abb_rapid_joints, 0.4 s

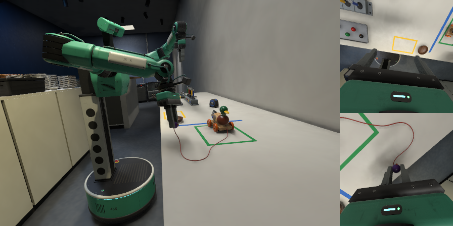R joints 47 96 -61 101 75 -71 39, 441 -695 884, 11 -26 -96, -50 -85 18, 23. L joints 106 1 -76 72 -79 108 -105, 569 -102 1172, 0 0 -100, 0 -100 0, 110. Torso joints 593. Camera 398 -1280 1062, 5 97 -22, 100 -7 -7
T_ROB_R: MoveAbsJ [46.6,96.5,-60.8,100.6,75.1,-71.2,39.4], vmax, fine, tool0;
T_ROB_R: g_MoveTo 23.3;
T_ROB_L: MoveAbsJ [105.8,0.6,-76.5,71.7,-78.7,107.6,-105.2], vmax, fine, tool0;
T_ROB_L: g_MoveTo 110.0;
Set_torso [593.2];

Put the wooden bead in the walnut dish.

T_ROB_R: MoveAbsJ [47.1,91.5,-57.6,109.2,77.0,-79.1,49.8], vmax, fine, tool0;
T_ROB_R: g_MoveTo 0.0;
